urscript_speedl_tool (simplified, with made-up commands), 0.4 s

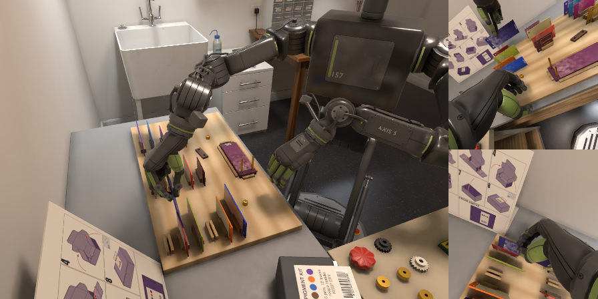R -117 469 476, 20 95 -25, -94 11 -33, 0, tips 15 39 123, 23 53 125, 6 52 125, -10 42 56, -22 41 51. L 162 529 615, -6 99 13, 91 0 41, 35, tips 15 -22 125, 21 -71 125, 4 -72 126, -12 -73 122, -27 -75 109. Base. Camera 618, 0 59 81, 100 0 0

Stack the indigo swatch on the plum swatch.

right: speedl(in_tool([-0.151, -0.172, -0.014, 0.96, -0.06, 0.37]), a=5)
right: rq_move(255)
right: set_thumb([0.000, 0.000, 0.000])
right: set_index([0.000, 0.000, 0.000])
right: set_middle([0.000, 0.000, 0.000])
right: set_ring([0.000, 0.000, 0.000])
right: set_little([0.000, 0.000, 0.000])
left: speedl(in_tool([0.000, 0.000, 0.000, 0.00, 0.00, 0.00]), a=5)
left: rq_move(162)
left: set_thumb([0.000, 0.000, 0.000])
left: set_index([0.000, 0.000, 0.000])
left: set_middle([0.000, 0.000, 0.000])
left: set_ring([0.000, 0.000, 0.000])
left: set_little([0.000, 0.000, 0.000])
set_base([0.000, 0.000, 0.000])
